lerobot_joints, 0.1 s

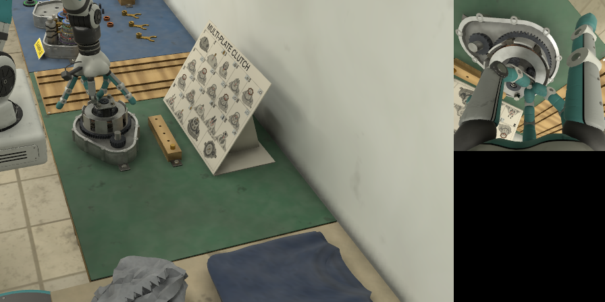R joints -46 22 129 -8 30 -19, 352 274 922, 5 -6 -100, 30 95 -4, 7, tips 0 -12 132, 99 -32 140, 7 9 133, -6 9 133, -105 -34 136. Torso joints 725. Base. Camera 62 -1268 1859, 34 74 -58, 92 -38 6
{"j1.pos": -45.9, "j2.pos": 21.7, "j3.pos": 128.5, "j4.pos": -8.5, "j5.pos": 30.5, "j6.pos": -19.2, "grip.pos": 5, "thumb_x.pos": 0.0, "thumb_y.pos": -12.2, "thumb_z.pos": 132.5, "index_x.pos": 99.3, "index_y.pos": -32.3, "index_z.pos": 140.4, "middle_x.pos": 7.4, "middle_y.pos": 9.3, "middle_z.pos": 132.5, "ring_x.pos": -6.4, "ring_y.pos": 8.8, "ring_z.pos": 132.6, "little_x.pos": -104.6, "little_y.pos": -34.0, "little_z.pos": 136.2, "t1.pos": 724.5, "forward.pos": 0.0, "left.pos": 0.0, "turn_left.pos": 0.0}

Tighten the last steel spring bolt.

{"j1.pos": -46.3, "j2.pos": 22.1, "j3.pos": 128.0, "j4.pos": -8.4, "j5.pos": 30.2, "j6.pos": -10.8, "grip.pos": 0, "thumb_x.pos": 0.0, "thumb_y.pos": 6.5, "thumb_z.pos": 115.7, "index_x.pos": 100.3, "index_y.pos": -32.3, "index_z.pos": 139.4, "middle_x.pos": -2.8, "middle_y.pos": -4.6, "middle_z.pos": 117.8, "ring_x.pos": 3.4, "ring_y.pos": -4.2, "ring_z.pos": 118.6, "little_x.pos": -98.6, "little_y.pos": -32.0, "little_z.pos": 140.2, "t1.pos": 724.3, "forward.pos": 0.0, "left.pos": -0.2, "turn_left.pos": 0.0}
